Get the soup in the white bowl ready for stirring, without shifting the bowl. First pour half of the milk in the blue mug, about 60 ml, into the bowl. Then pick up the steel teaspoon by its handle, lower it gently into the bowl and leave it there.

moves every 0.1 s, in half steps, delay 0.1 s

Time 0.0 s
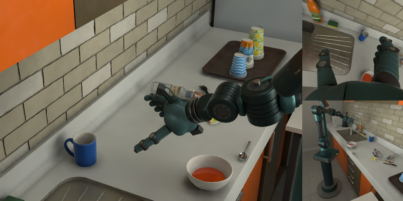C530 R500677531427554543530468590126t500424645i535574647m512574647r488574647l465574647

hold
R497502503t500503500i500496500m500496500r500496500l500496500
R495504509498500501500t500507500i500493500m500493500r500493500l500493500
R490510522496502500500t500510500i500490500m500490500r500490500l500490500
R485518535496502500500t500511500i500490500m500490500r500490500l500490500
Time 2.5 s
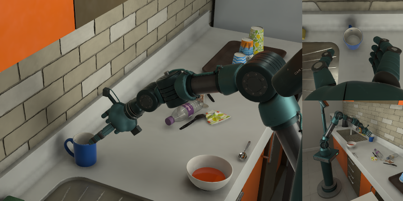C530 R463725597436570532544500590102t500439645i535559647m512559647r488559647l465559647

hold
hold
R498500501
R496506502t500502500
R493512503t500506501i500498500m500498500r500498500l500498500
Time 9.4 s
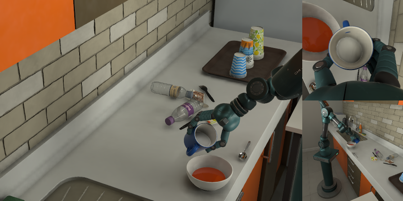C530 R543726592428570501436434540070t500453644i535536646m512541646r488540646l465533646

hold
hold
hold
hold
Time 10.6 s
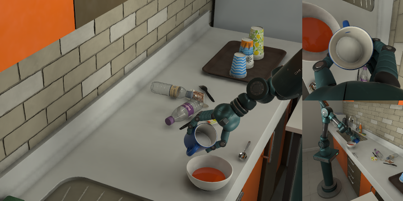C530 R543726592428570501436434540070t500453644i535536646m512541646r488540647l465532646

R495500498511492506500
R492500497517488508500
R492502497519486509500
R492502497520484511500
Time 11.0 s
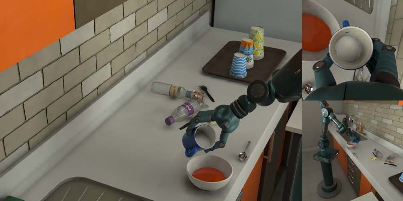C530 R542726592426567502437429530070t500453644i535536646m512541646r488540647l465532646

R493504494518484512500
R496506495516486511500
R496506495515488509500
R496506495513490510500
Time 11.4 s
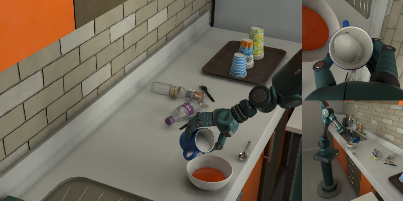C530 R540728591421561502440421514070t500452644i535536646m512541646r488540647l465532646

R495504493512490508500
R498504495510490509500
R498502495510490509500
R498502496510492509500
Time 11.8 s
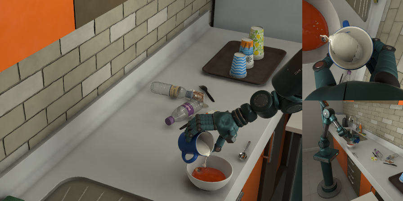C530 R539729589417556501445417503070t500452644i535536646m512541646r488540647l465532646

R498500495510492509500
R498500495508492508500
R498500496508492508500
R498498496508492508500
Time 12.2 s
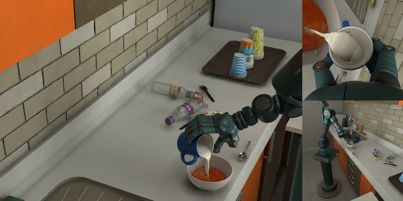C530 R538729588414551500449414494070t500452644i535536646m512541646r488540647l465532646

R500498496508492508500
R500498496507494506500
R499498498504496505500
R499498498
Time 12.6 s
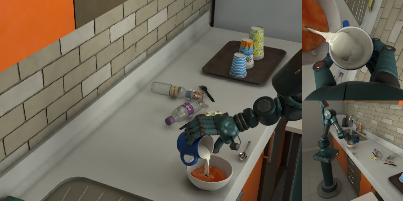C530 R538729588412547499454412487070t500452644i535536646m512541646r488540647l465532646

hold
hold
hold
hold
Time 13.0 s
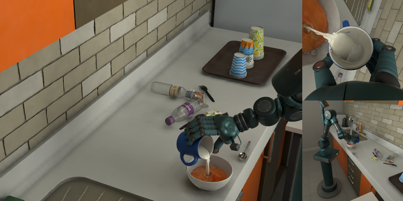C530 R538729588411546498455412487070t500452644i535536646m512541646r488540647l465532646

R500500500499500498500
R502500504496504495500
R502498505490510491500
R504496509483516486500
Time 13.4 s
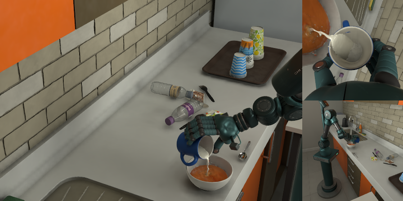C530 R538729588412548499452413489070t500452644i535536646m512541646r488540647l465532646

R507494512477520482500
R509488511474522481500
R509486511474524481500
R511486510472524482500
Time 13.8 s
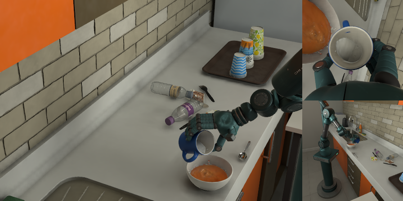C530 R540728590419559502442419511070t500452644i535536646m512541646r488540647l465532646

R512490508470522482500
R514492507471522484500
R511494506475522487500
R508496503481516491500
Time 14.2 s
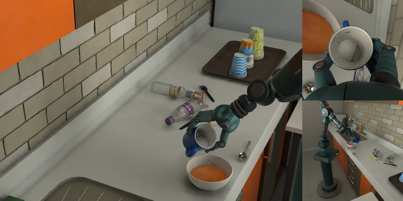C530 R542726592427569502436432536070t500452644i535536646m512541646r488540647l465532646

R508498503484512494500
hold
R503498501497502499500
hold
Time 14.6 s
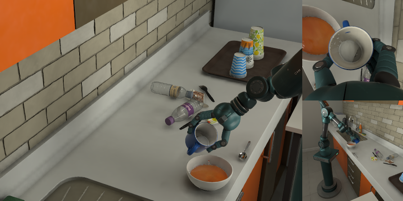C530 R544726592430571500437438547070t500452644i535536646m512541646r488540647l465532646

hold
hold
hold
hold
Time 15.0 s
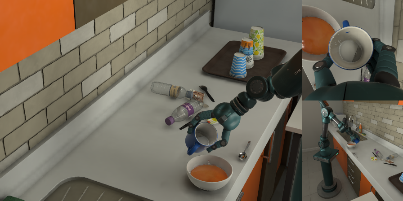C530 R544726592430572500437438547070t500452644i535536646m512541646r488540647l465532646

hold
hold
R500498500497502499500
R502496499496502500500
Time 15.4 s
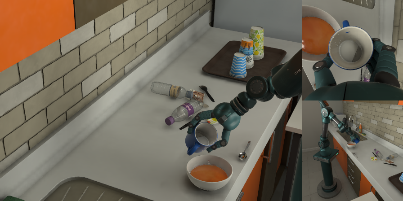C530 R544726592430572500437438547070t500452644i535536646m512541646r488540647l465532646

R504494498493506499500
R506494499488508497500
R508490499483512496500
R509490500479514496500
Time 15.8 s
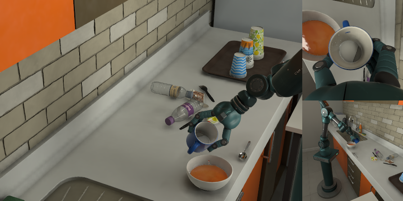C530 R545725592432573499438443554070t500452644i535536646m512541646r488540647l465532646

R504488500476518495500
R495490502473522494500
R473490503474526496500
R452494506476530500500
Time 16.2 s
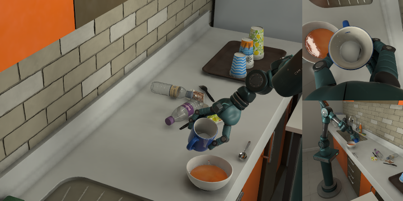C530 R544724592434575495445456571070t500452644i535536646m512541646r488540647l465532646

R430496509479532503500
R412498512480532504500
R399500514483534505500
R391504515485534506500
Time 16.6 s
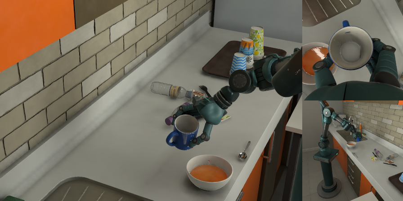C530 R529723594432574499463468587070t500452644i535536646m512541646r488540647l465532646

R388502514488534507500
R389502516488534507500
R388500514487536506500
R391502515487536506500
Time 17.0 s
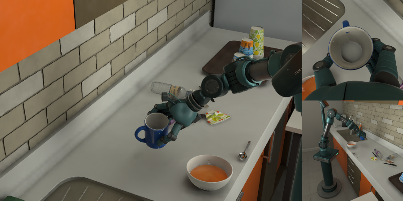C530 R506724597430571508487476596070t500453644i535536646m512541647r488540647l465532646

R386502515488534507500
R389502516488534507500
R388502514485534506500
R388502514485536506500
